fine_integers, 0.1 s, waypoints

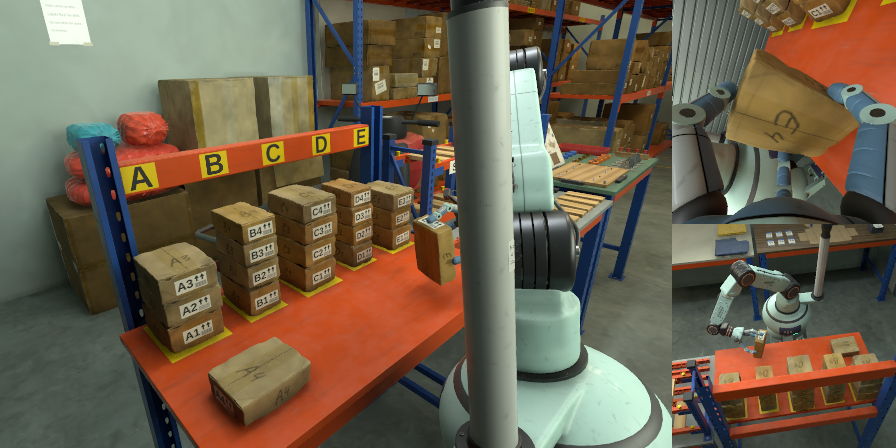R 250 -215 144, 26 89 -37, -10 -36 -93, 111, tips 0 -64 147, 53 31 147, -57 33 147. Base. Camera -238 573 545, 68 -63 -37, -68 -73 -2
25011,-21520,14388,-19347,2729,-1879,11136,0,-6431,14727,5319,3068,14669,-5660,3262,14692,0,0,0

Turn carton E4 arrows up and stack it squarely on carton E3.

32035,-25487,21383,-22907,-2076,912,9719,0,-5334,14794,3752,2231,14683,-4177,2424,14769,17,36,-1
